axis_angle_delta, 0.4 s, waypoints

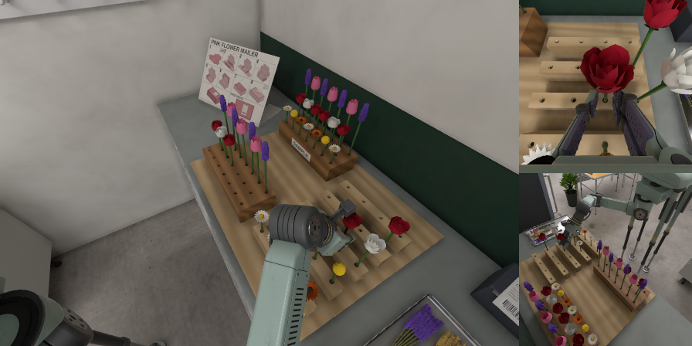R 846 -76 112, 64 1 -77, 1 -100 0, 24. Base. Camera 549 -226 645, 31 60 -74, 88 -47 -2

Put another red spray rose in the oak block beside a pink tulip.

position: 0.5 0.1 -0.6; rotation: 0.18 -0.89 -0.43 0.1
base: 0.0 0.0 0.0
